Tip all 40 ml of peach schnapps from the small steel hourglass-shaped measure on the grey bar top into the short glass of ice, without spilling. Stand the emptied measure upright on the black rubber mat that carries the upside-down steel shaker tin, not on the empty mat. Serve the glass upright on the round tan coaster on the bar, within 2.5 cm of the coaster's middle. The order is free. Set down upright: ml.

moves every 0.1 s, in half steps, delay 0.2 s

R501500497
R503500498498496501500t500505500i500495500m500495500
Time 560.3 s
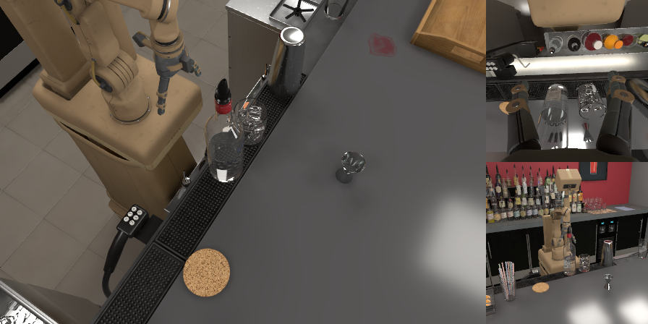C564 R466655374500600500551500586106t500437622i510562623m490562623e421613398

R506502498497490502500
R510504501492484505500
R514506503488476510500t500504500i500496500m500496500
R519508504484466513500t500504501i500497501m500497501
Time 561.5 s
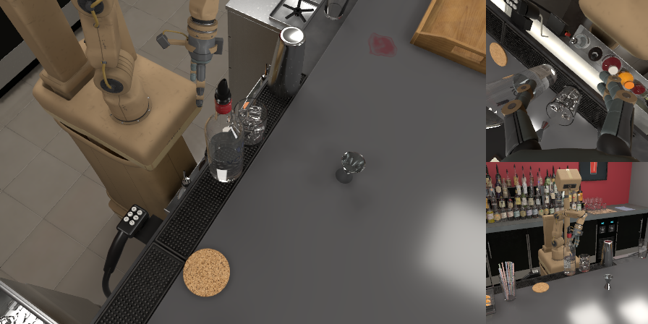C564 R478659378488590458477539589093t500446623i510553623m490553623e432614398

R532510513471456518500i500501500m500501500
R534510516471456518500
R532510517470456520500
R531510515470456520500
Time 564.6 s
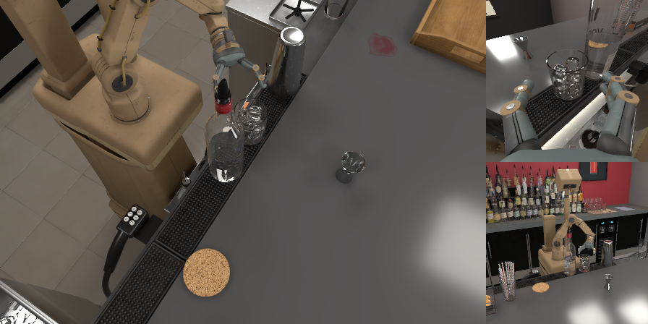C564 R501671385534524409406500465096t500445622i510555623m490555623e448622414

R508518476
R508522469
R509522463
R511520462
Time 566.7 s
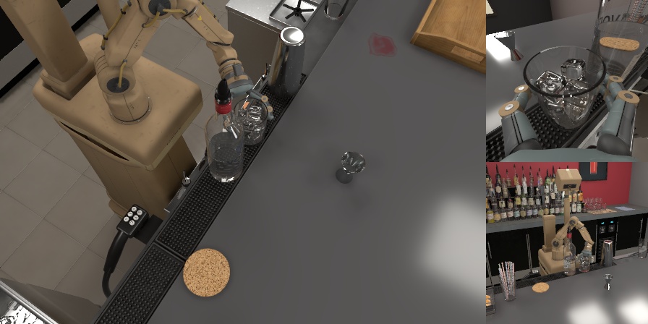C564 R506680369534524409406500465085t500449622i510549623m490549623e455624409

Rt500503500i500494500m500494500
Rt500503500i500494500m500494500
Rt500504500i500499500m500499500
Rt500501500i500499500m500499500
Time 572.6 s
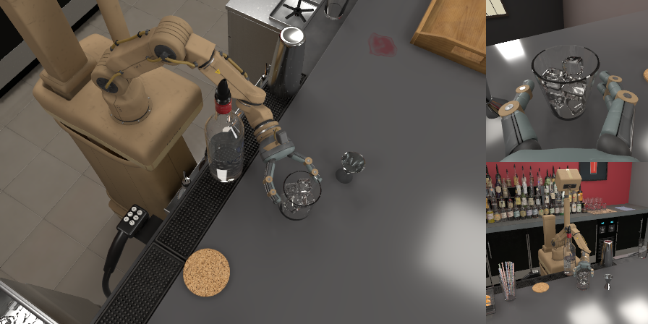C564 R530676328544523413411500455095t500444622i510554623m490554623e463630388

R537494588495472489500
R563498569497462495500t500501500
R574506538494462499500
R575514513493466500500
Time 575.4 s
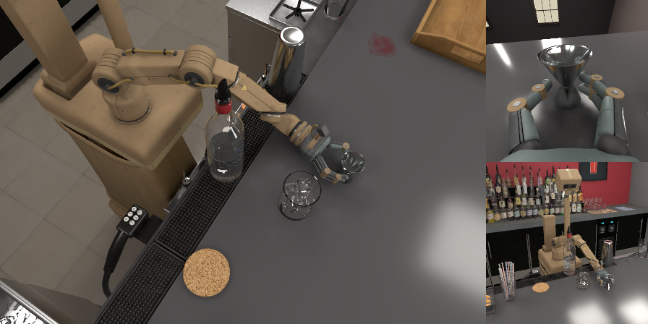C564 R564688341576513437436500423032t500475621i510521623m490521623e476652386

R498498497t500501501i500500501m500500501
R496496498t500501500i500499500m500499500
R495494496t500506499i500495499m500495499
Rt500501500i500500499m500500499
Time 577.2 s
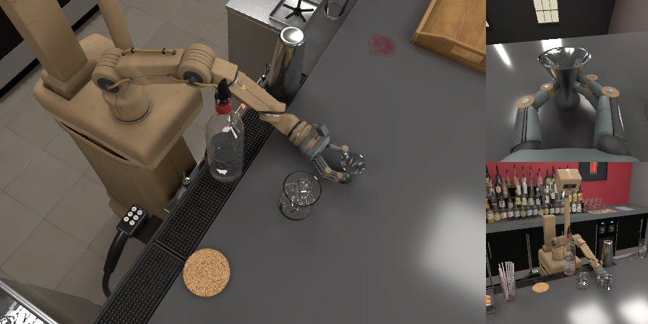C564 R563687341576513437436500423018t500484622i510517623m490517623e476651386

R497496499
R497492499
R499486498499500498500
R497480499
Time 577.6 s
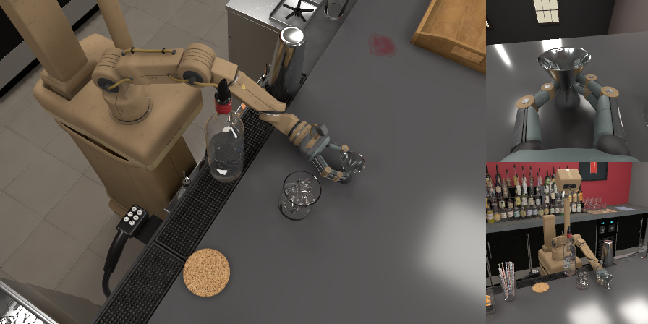C564 R563686341576513437436500423017t500485622i510516623m490516623e476650386

R493472500
R489464502501502497500
R483458504501506497500
R477454505502508499500
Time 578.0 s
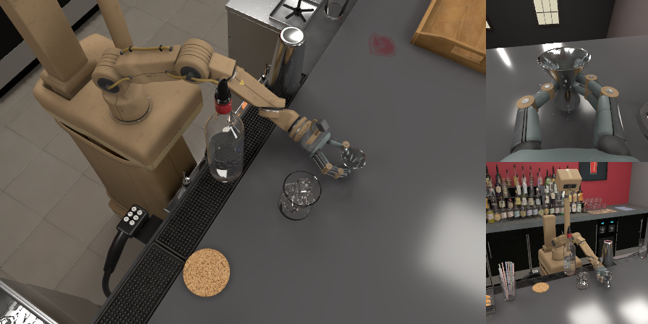C564 R562680341576512436435501424017t500485622i510516623m490516623e474646386

R470450505503510501500
R464446504503510501500
R461446499503512501500
R457448492501514502500
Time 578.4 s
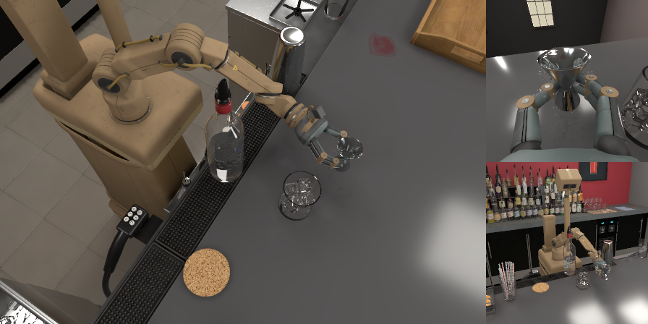C564 R556670343572513431431502428017t500485622i510516623m490516623e469637389

R453454483499514503500
R451462472498514501500
R450474463498514501500
R452486459497514502500
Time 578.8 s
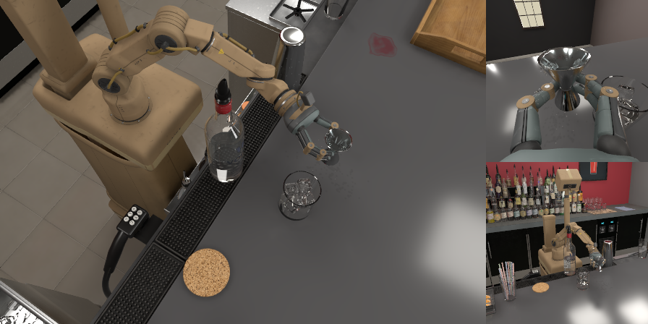C564 R545659338563514424423500436017t500485622i510516623m490516623e462629390

R455496460497512502500
R459502462498510501500
R465504468499510498500
R471506473500508500500
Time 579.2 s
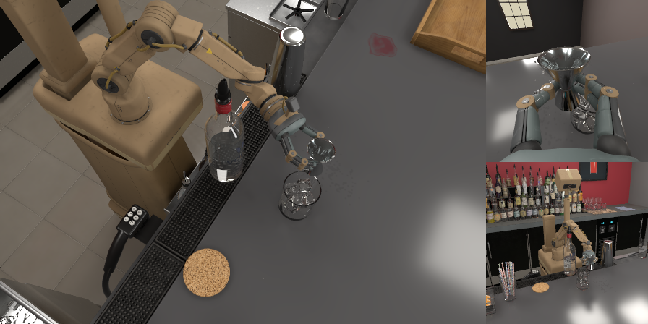C564 R536659331558513419419498442017t500485622i510516623m490516623e458626388

R479504478500506500500
R482502483
R488502489502504499500
R493502493
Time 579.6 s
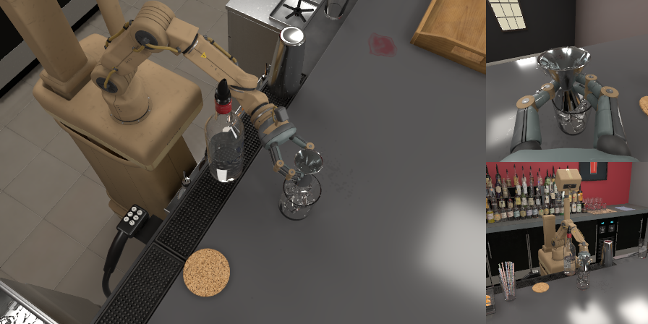C564 R531659327554513417416499445017t500485622i510516623m490516623e457625387

R497502495502502499500
hold
hold
hold
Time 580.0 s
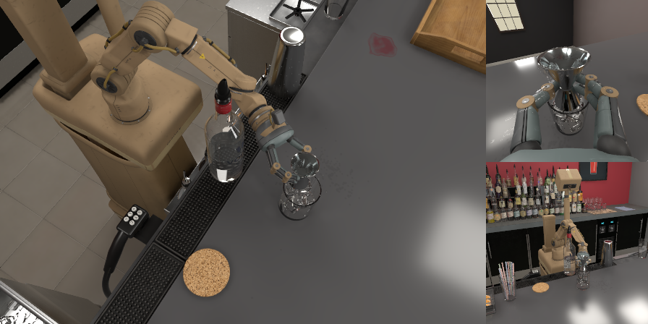C564 R530660326553513416415500447017t500485622i510516623m490516623e457625387

hold
hold
R501500497
hold
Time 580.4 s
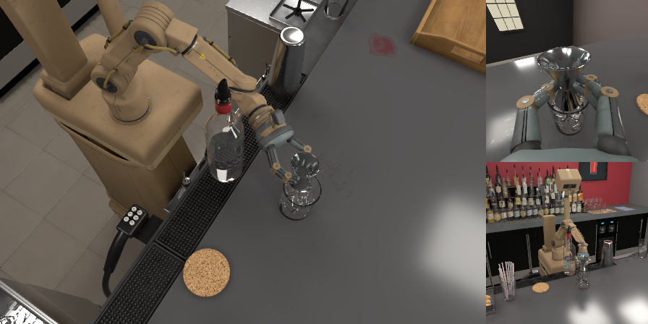C564 R530660326553513416415500447017t500485622i510516623m490516623e457625387

hold
hold
R504494502511500502500
R512490507523502502500
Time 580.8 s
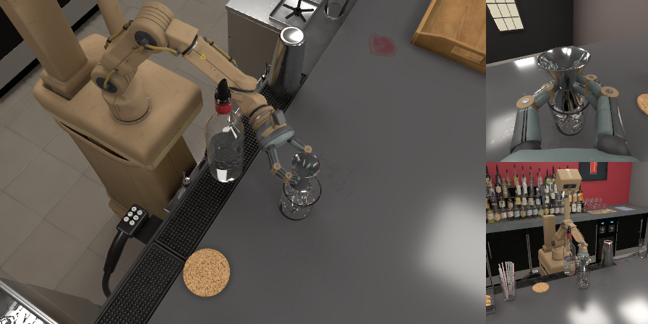C564 R530660326553513416415500447017t500485622i510516623m490516623e457625387

R515490509531504497500
R515492509533506493500
R516494506532508487500
R515496505530510480500
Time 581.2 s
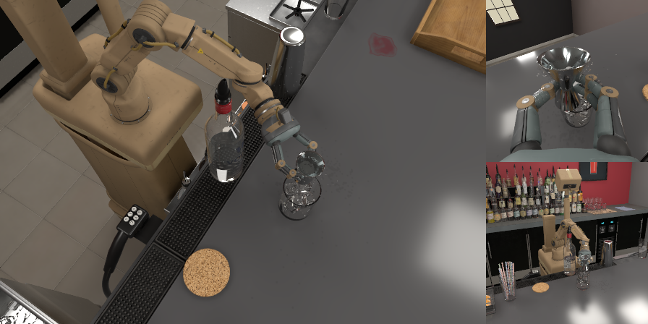C564 R533658328551529419414512450017t500485622i510516623m490516623e456624388

R513498501526510478500
R512498500525512477500
R509500496525514477500
R509502496523514476500
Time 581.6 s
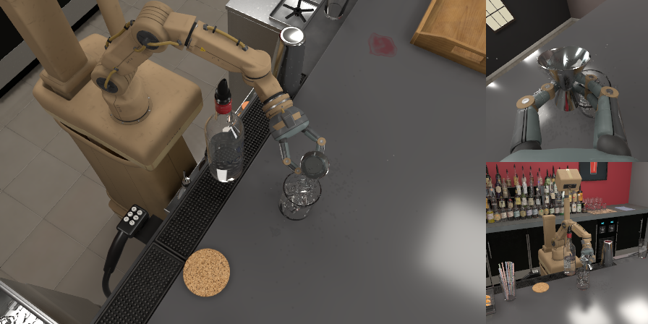C564 R537658329550538422414535462017t500485622i510516623m490516623e458626387

R509502496521514474500
R508504497520514473500
R507502496519516474500
R507502496519516474500
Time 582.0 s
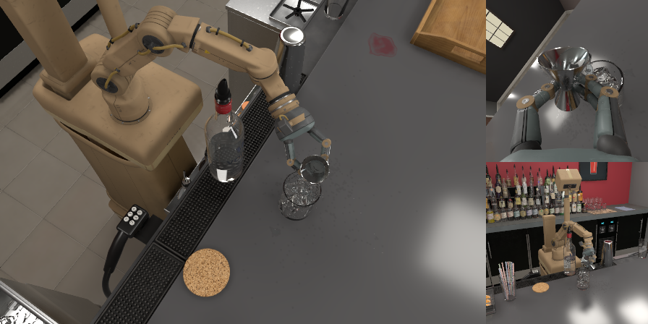C564 R539659329549542423420556479017t500485622i510516623m490516623e460628386

R507502496519514474500
R506502494518514472500
R506500494518516472500
R506500494519516474500
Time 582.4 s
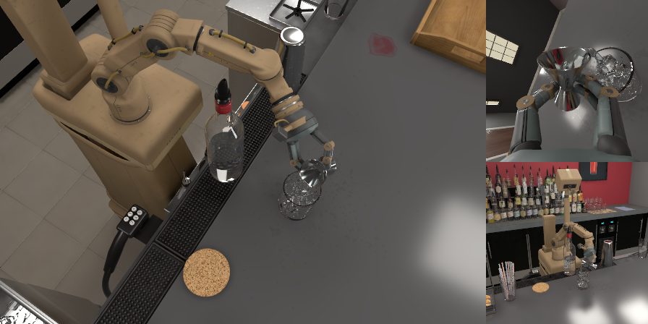C564 R541659328549542424432573496017t500485622i510516623m490516623e462629386

R504500495518516472500
R504500495518516472500
R504500495518514472500
R503500493518514472500
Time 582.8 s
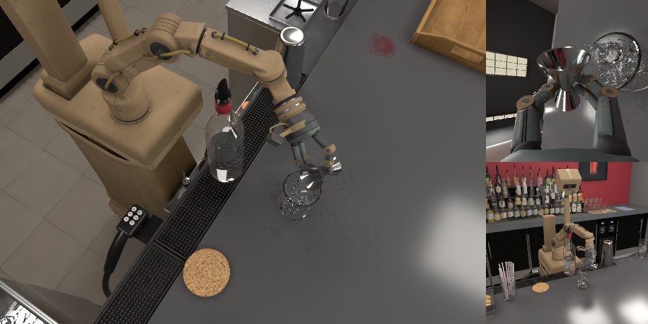C564 R542659327548543424449585515017t500485622i510516623m490516623e463631385

R501498494518516472500
R500496493518516472500
R500498493518514472500
R499498491517514475500
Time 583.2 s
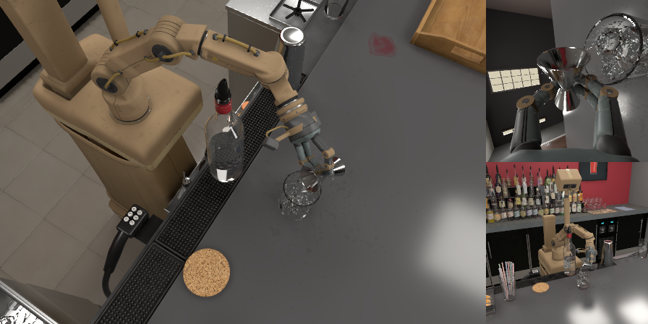C564 R542659326549543424470590531017t500485622i510516623m490516623e464632385

R497496492517514475500
R496496491515514476500
R496498491511512481500
R497498492509508487500
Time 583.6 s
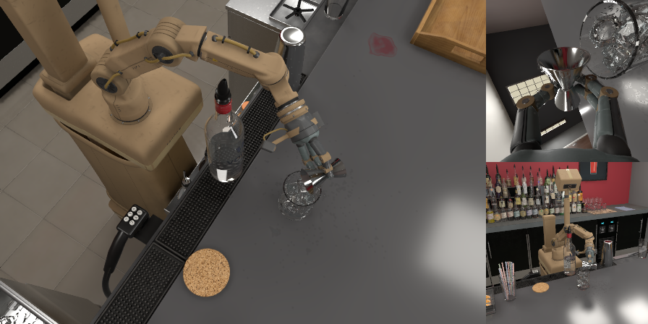C564 R542658325549543424492589545017t500485622i510516623m490516623e464632384

R498498497505504492500
hold
R499500498
hold
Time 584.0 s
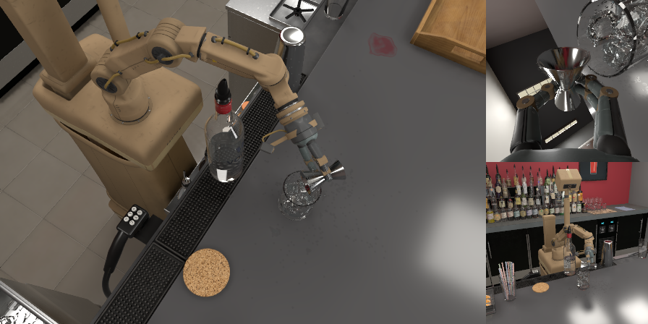C564 R542658324549542424500588548017t500485622i510516623m490516623e464632384

hold
R499500498497496507500
R498500501493492514500
R498500504486488523500
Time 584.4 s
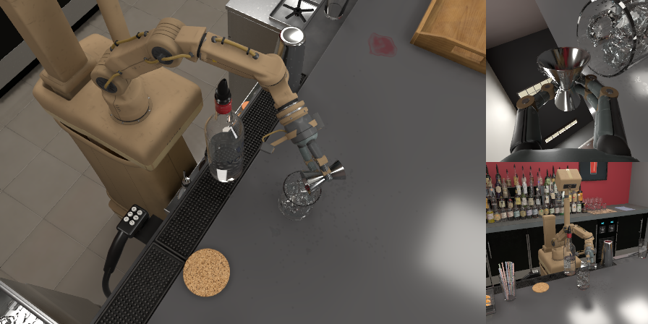C564 R542658324549543424497588548017t500485622i510516623m490516623e464632384

R499500506480482532500
R497500507474476541500
R495498510469474548500
R493496514468472549500
